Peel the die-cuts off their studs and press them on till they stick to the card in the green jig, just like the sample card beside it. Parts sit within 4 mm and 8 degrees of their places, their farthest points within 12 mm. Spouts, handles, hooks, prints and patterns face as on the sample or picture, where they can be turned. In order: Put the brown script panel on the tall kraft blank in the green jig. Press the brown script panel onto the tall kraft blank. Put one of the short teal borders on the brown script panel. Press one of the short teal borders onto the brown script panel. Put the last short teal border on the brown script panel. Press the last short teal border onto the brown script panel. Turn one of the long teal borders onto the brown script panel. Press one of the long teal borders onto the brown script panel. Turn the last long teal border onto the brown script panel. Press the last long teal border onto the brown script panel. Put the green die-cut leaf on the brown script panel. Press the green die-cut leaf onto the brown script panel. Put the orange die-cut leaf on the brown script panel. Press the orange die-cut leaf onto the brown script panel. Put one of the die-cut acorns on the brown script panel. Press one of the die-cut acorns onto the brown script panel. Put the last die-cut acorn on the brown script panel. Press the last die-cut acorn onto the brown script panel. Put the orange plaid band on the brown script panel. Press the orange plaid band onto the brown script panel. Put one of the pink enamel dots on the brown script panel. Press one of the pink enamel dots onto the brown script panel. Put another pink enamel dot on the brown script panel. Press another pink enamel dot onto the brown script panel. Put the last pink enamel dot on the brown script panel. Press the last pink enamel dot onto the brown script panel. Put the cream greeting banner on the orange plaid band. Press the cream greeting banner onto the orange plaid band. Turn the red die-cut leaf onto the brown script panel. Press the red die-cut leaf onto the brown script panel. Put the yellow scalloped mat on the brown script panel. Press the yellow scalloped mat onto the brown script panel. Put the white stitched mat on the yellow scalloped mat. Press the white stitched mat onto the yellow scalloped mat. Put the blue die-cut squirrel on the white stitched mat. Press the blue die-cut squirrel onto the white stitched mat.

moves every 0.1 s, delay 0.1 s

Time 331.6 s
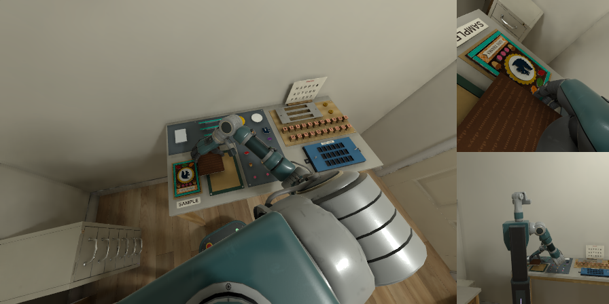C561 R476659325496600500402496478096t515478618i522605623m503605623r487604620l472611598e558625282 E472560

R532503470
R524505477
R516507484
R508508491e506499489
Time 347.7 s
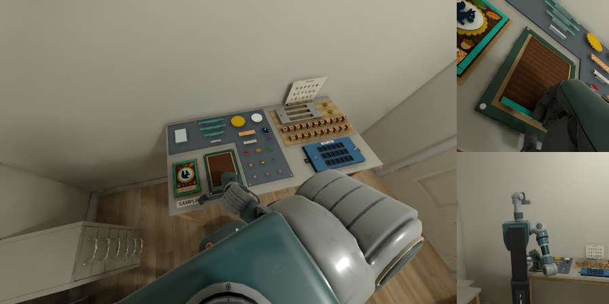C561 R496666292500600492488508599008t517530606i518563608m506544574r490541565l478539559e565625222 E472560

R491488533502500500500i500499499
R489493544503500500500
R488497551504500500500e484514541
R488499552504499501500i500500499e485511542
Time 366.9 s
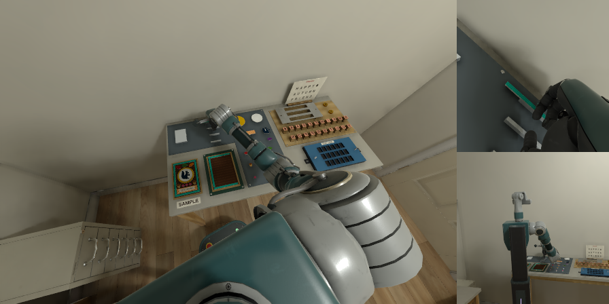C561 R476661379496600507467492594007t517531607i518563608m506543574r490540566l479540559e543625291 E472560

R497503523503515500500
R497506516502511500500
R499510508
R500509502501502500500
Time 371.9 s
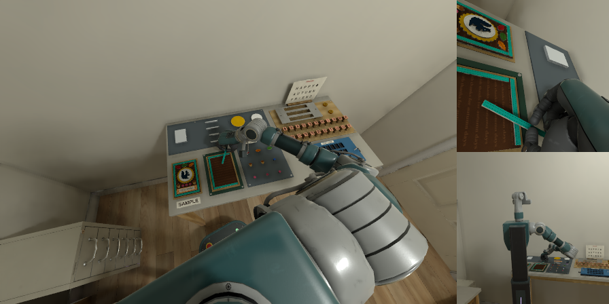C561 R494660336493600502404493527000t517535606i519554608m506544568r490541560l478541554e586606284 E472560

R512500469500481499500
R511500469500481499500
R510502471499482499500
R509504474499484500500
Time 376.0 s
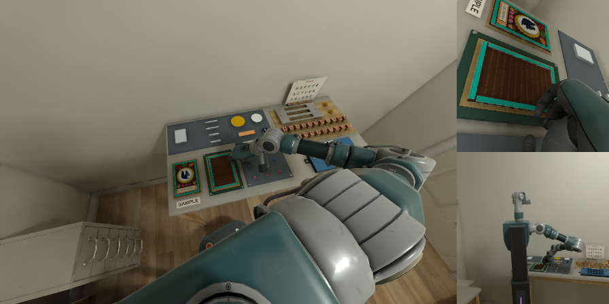C561 R511661320502600498403503523015t517526606i517569608m506543574r490540565l478539559e601589280 E472560

R513500507501519501500
R515500508501519501500
R516500508501520501500
R517499510501520501500
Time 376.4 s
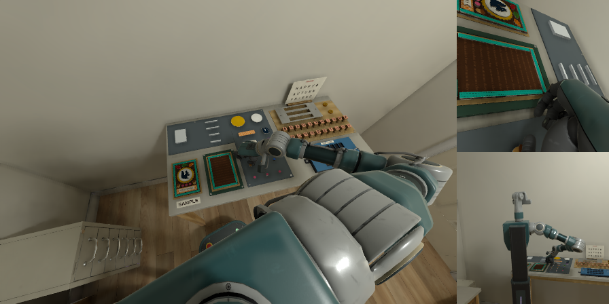C561 R517661324501600499412501548015t517526606i517569608m506543574r490540565l478539559e604587274 E472560

R518500511501519501500
R519500511501519501500
R521500512501519501500
R522500513502519501500
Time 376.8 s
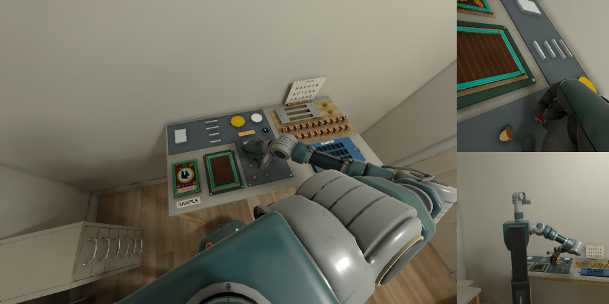C561 R524661329498600500429499570015t517526606i517569608m506543574r490540565l478539559e605591265 E472560

R524500514502519501500
R525500514502519500500
R526499515502519500500
R526500516502519500500
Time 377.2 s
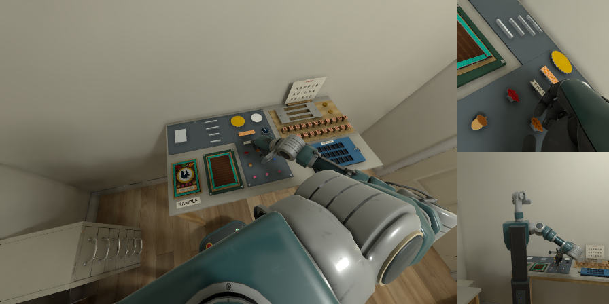C561 R534661335497600503449496586015t517526606i517569608m506543574r490540565l478539559e604596255 E472560

R527501516501519500500
R525502515501517500500
R521504512501514500500
R514507509501510500500
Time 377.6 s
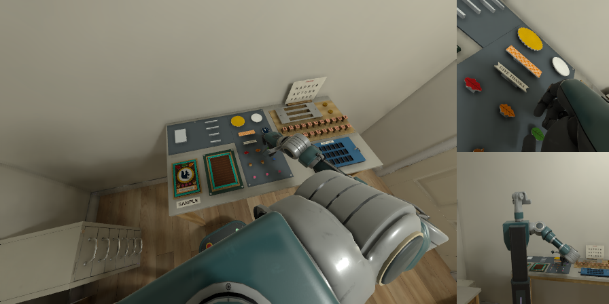C561 R545662341498600505472495596015t517526606i517569608m506543574r490540565l478539559e600602248 E472560

R507509505
R502509501
R500505500501500499500
hold
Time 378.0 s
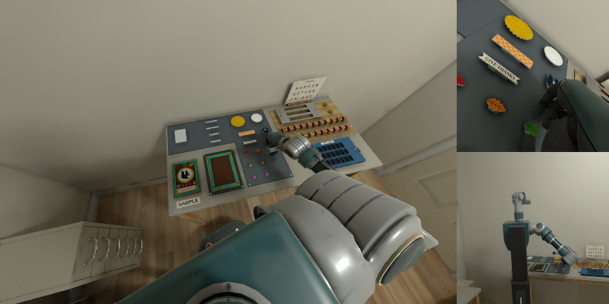C561 R548665343498600506479494597015t517526606i517569608m506543574r490540565l478539559e597605246 E472560

hold
hold
Rt501505500i501495499
hold
Rt500504500i500495500
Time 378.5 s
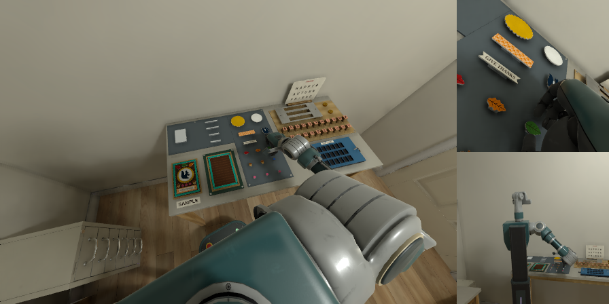C561 R548665343498600506479494597012t518528606i517566608m506543574r490540565l478539559e597606246 E472560

Ri501495500
Rt500501500
Rt500502500i501495500
Rt500503500i500495500
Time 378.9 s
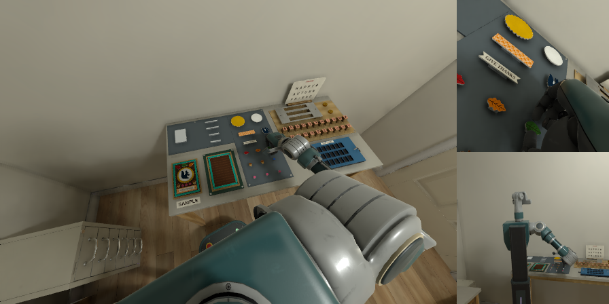C561 R548665343498600506479494597006t518531606i519561608m506543574r490540565l478539559e597606246 E472560

Rt500504500i500495500
Rt500500499i500499500
R499500499t500502498i500497498m500500498r500501499l501500499
R499499499m500500497r500501498l501500497
R499497499500500501500t501503499i501496498m500500497r500500497
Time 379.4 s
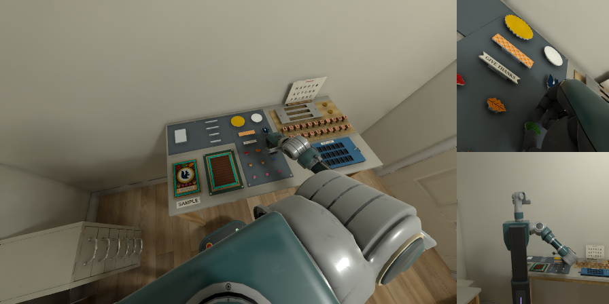C561 R548665343498600506479494597004t517532606i518559608m506543573r490540565l479539559e597606246 E472560

R499494499t500503499m500500497r500500497
R499491500m500500497r500500497l500501498
R500491500m500500497r500501498
hold
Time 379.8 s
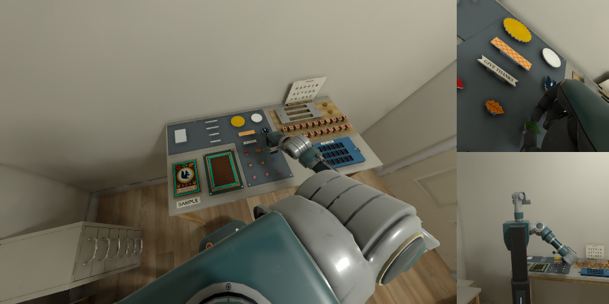C561 R548663343497600506479493597004t518532607i519559608m507543570r490540562l479540556e597605246 E472560

R499498499
hold
hold
hold
hold
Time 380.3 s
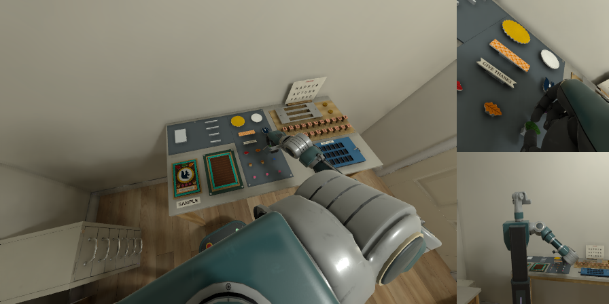C561 R548662343497600506479493597004t518532607i519559608m507543568r490541561l479540555e598604246 E472560

R487497496
R473495493
R457495490501501499500
R449497488
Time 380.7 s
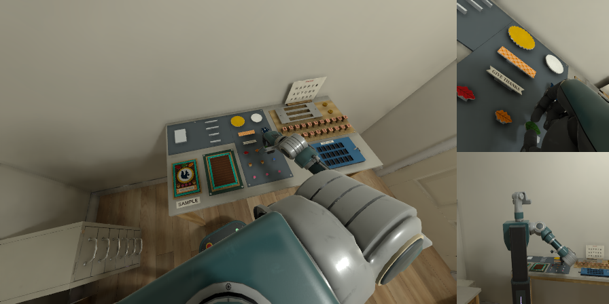C561 R543661342497600506479493597004t518532607i519559608m507543568r490541561l479540555e596607246 E472560

R444498487501500500500
R445499487501500501500
R445500487
R445500487
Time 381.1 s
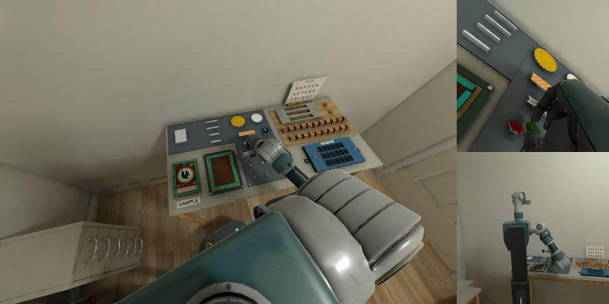C561 R521660337498600508480492598004t518532607i519559608m507543568r490541561l479540555e583619247 E472560

R445500487501500500500
R446500487501501500500
R449502487
R455504489501500500500
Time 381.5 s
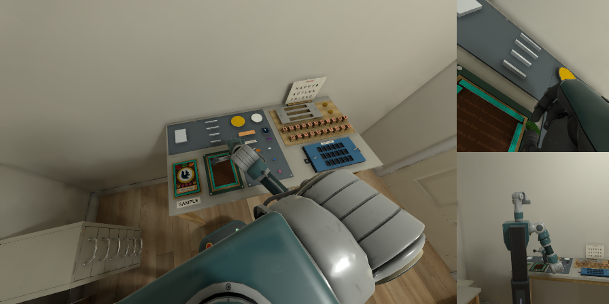C561 R502660333498600509480491598004t518532607i519559608m507543568r490541561l479540555e566629248 E472560

R467509492
R479512494
R491512497
R497509498
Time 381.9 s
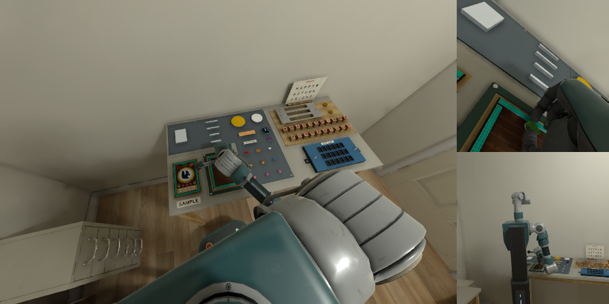C561 R487664330498600509481491598004t518532607i519559608m507543568r490541561l479540555e555633247 E472560

R500505499
hold
hold
Rt500502499i500497499l500500499
R500499499t500501500i500499500l500500499
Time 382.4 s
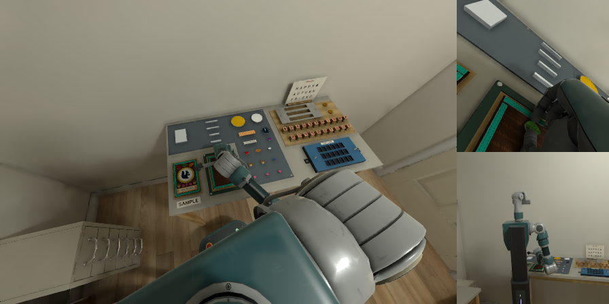C561 R487666330498600509481490598004t518532607i519559608m507543568r490541561l479540555e554634247 E472560

Rt500499500i500501500l500500501e503500503
R500498499t500498500i500502500l500500501
R499496499t500497500i500503500
R499495498499501500500t500493501i499508499m500500503r500500502l500500501
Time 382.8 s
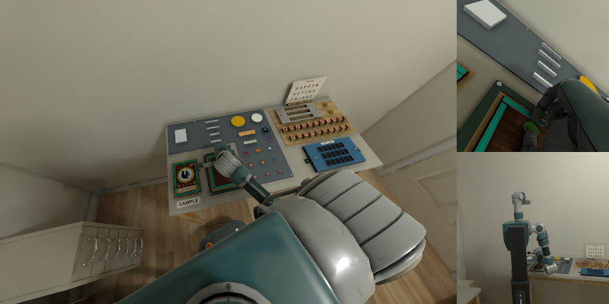C561 R487665330498600509481490598006t518531607i518560609m507543568r490541561l478540555e555633247 E472560

R502496493494501499500t500495499m500500504l501499503
R505498488489500498500t500498499m500500505r500500503
R505500487488499497500l501499503
R504502490490499498500m500500502r500500502
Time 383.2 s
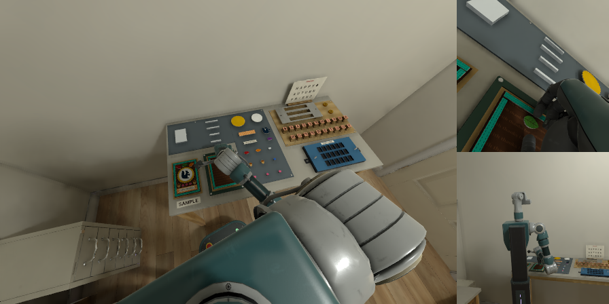C561 R489664327499600500481500598014t518526606i517567608m507543572r490541563l479539558e554634248 E472560

R502506494494500499500r500500502
R500508497
R499507498m500500501r500499501
hold
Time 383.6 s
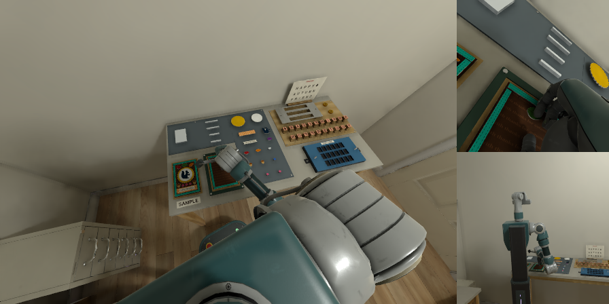C561 R489666325500600493481507598014t518526606i517567606m507543574r490541565l479539559e554634249 E472560

hold
R500498498i499501502
R502493498
R513488503501500499500i500501502
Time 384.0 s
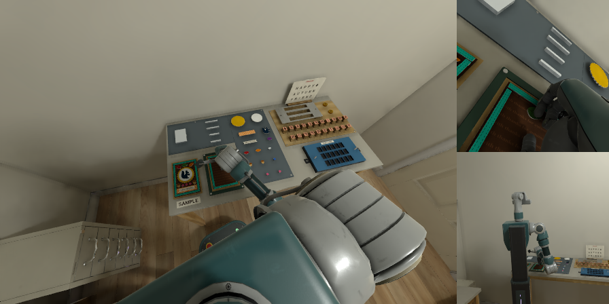C561 R489666325500600493481507598014t518526606i517567607m507543574r490540566l479539559e554634249 E472560

R526486509502500500500
R542490513503499500500i500500499
R550495516504499501500i500499499e544482497
R554498517505499501500e547478494
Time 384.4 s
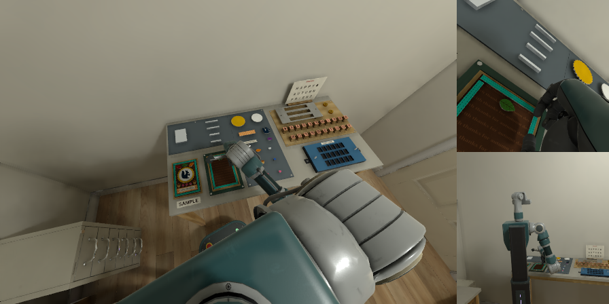C561 R502661328500600496480504598014t518526606i517568608m507543574r490540566l479539559e561632250 E472560

R553499518505500501500e544477493
R552500517505500501500
R550501516505500501500
R543503514504500501500
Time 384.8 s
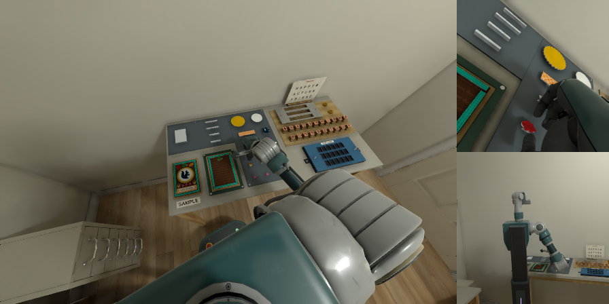C561 R522661336499600502479497598014t518526606i517567608m507543574r490540566l479539559e578623247 E472560

R534505511503500500500
R520508506
R509510502
R501508500
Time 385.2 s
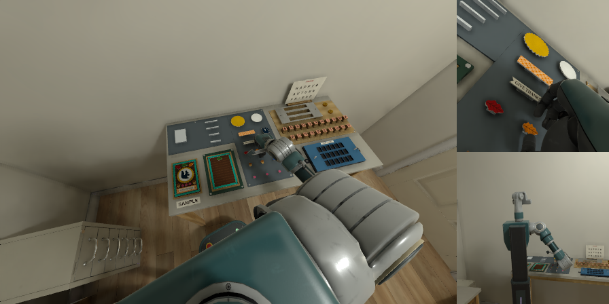C561 R534664340498600506479494598014t518526606i517567608m507543574r490540566l479539559e586616244 E472560

hold
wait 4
R499500500
hold
hold
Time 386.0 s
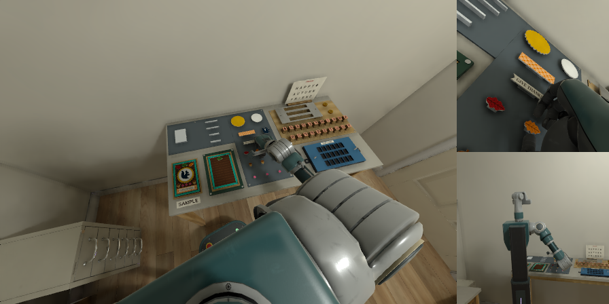C561 R535665340498600506479494598014t518526606i517567608m507543574r490540566l479539559e586617244 E472560

hold
Rt500505500i501495500
hold
Ri501495500
Ri500495500
Rt500501500i500495500
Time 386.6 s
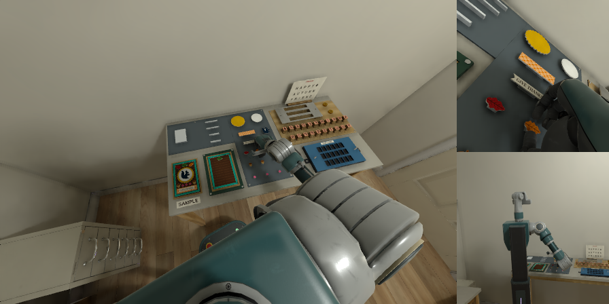C561 R535665340498600506479494598008t518530606i518563608m507543574r490540566l479539559e586617244 E472560

Rt499497500i500495500
Rt500496500i501495500
Rt500500499i500499500
Rt501504499i501498498m500500498r500500499l500500499
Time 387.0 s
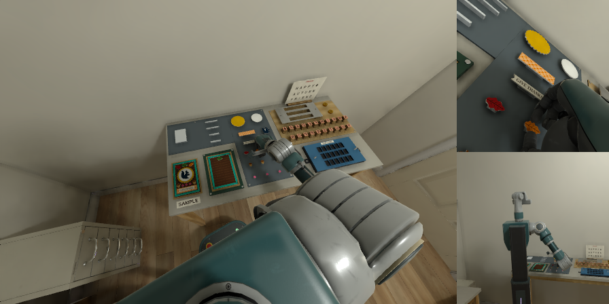C561 R535665340498600506479494598006t517529606i518558608m507543574r490540566l479539559e586617244 E472560

Ri500498498m500500497r500500497l500500498
Rt500503499m500500497l500500497
Ri500497499m500500497r500500497
R499499500m500500497r500500497l501501498
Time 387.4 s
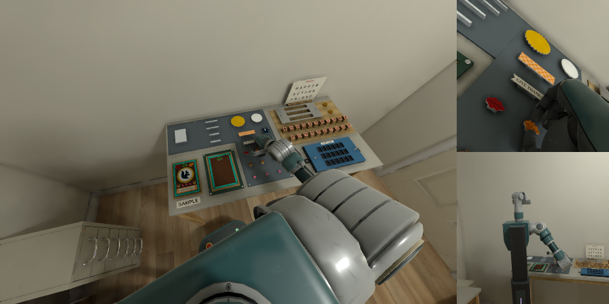C561 R535665340498600506479494598004t518532606i518558608m507543572r490540563l479539557e586617244 E472560

R499497500m500500497r500501498l501501498
R499493500r500501498l500501498
R499490499
R499491499
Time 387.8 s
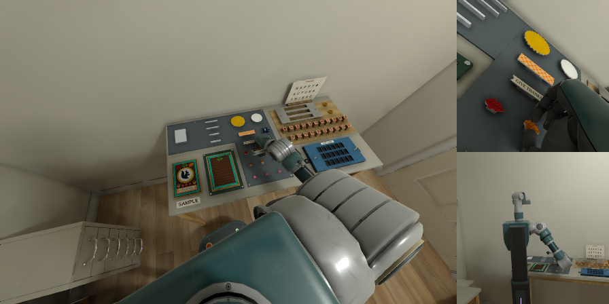C561 R534664340498600506479494598004t518532606i518559608m507543568r490541561l479540555e586617244 E472560

hold
hold
hold
R490497497500495500500
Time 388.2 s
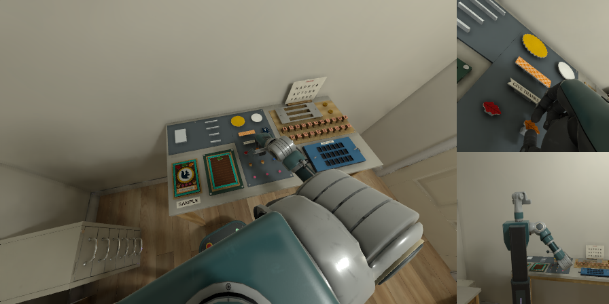C561 R534662340498600506479494598004t518532606i518559608m507543568r490541560l478540554e587616245 E472560

R479494494500490500500
R467495492500485500500
R460498490500483500500
R457500489500482500500
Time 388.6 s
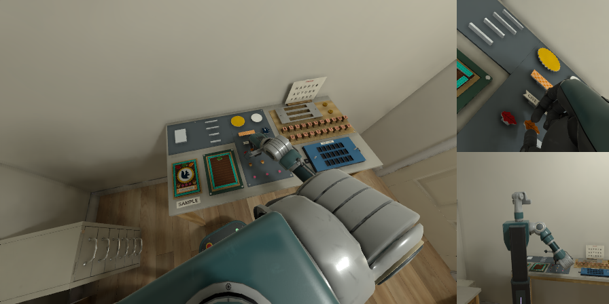C561 R525661338498600505465494594004t518532606i518559608m507543568r490541560l478540554e588615248 E472560

R457499489499481500500
R457499489499481500500
R458500489499481500500
R461502489500482500500
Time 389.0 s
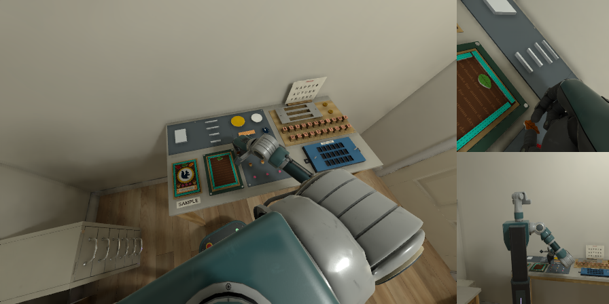C561 R510660334497600504445495583004t518532606i518559608m507543568r490541560l478540554e586616257 E472560

R466503491500484500500
R474507492500488500500
R482510495500492501500
R491511496
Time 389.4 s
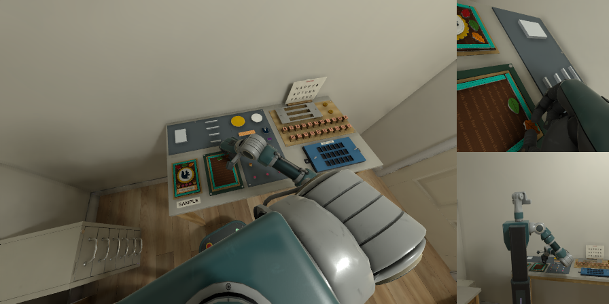C561 R496663331497600503427496568004t518532606i518559608m507543568r490541560l478540554e583618265 E472560

R496508498
R499505498500500500500
hold
hold
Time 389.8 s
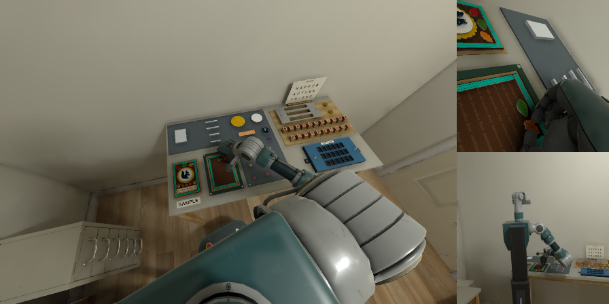C561 R494666330496600503426495567004t518532606i518559608m507543568r490541560l478540554e581619265 E472560

R500499499
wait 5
R500499499t499501500i500498499
Rt499500500i500499500
Rt500499500i500501500
R500499499t501498500i500502500
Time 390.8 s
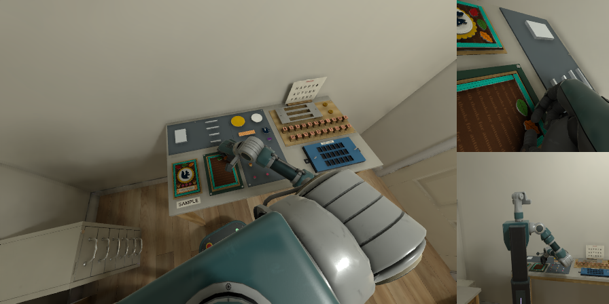C561 R495666330496600503426495567004t518532607i518559608m507543568r490541560l478540554e581619265 E472560

R500497499t501497500i500503500
R501496498500500499500t500493500i499509500m500500503r500500502l500500502
R505497495497500496500t499495500i499508499m500500504r500499503l500499504
R510498491494500493500m500500505r500498503
